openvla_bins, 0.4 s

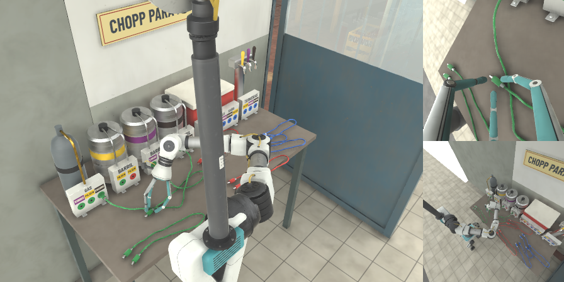R -256 285 1496, -31 93 19, 50 -1 86, 37, tips 0 -24 200, 23 13 199, -20 12 199. Base. Camera 1973, 1 -79 -61

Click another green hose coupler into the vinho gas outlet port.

131 119 128 128 128 128 50 128 129 128 128 128 128 128 128 128 128 128 128
